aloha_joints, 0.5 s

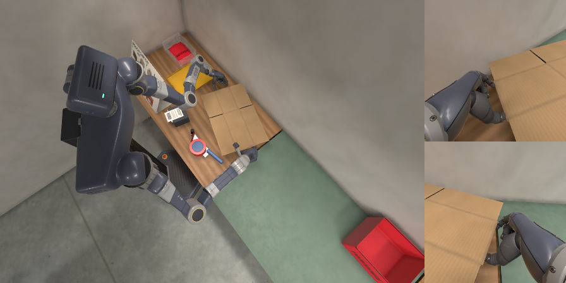R joints 44 47 -88 71 60 -33 27, 576 -87 115, -5 49 -87, 99 11 0, 44, tips 13 6 124, 15 87 125, 6 43 74, -10 40 66, -21 39 60. L joints 3 42 75 66 5 -86 -54, 516 383 114, 6 -49 -87, -99 -13 0, 44, tips 12 -7 124, 14 -88 125, 6 -43 74, -10 -40 66, -21 -39 59. Torso joints 701. Base. Camera 349 -403 1266, 3 34 -94, 98 -19 -4
[0.055, 0.738, 1.314, 1.157, 0.090, -1.500, -0.950, 0.46, 0.012, -0.007, 0.124, 0.014, -0.088, 0.125, 0.006, -0.043, 0.074, -0.010, -0.040, 0.066, -0.021, -0.039, 0.059, 0.769, 0.826, -1.544, 1.235, 1.052, -0.575, 0.472, 0.46, 0.013, 0.006, 0.124, 0.015, 0.087, 0.125, 0.006, 0.043, 0.074, -0.010, 0.040, 0.066, -0.021, 0.039, 0.060, 0.701, 0.000, 0.000, 0.000]

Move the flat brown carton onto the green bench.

[-0.245, 0.730, 1.356, 1.193, 0.104, -1.374, -0.824, 0.30, 0.018, -0.010, 0.124, 0.018, -0.084, 0.126, 0.006, -0.043, 0.074, -0.010, -0.041, 0.065, -0.021, -0.039, 0.059, 0.914, 0.852, -1.502, 1.143, 1.340, -0.613, 0.124, 0.43, 0.018, 0.008, 0.124, 0.017, 0.085, 0.126, 0.006, 0.043, 0.074, -0.010, 0.040, 0.066, -0.021, 0.039, 0.060, 0.702, 0.000, 0.000, 0.000]
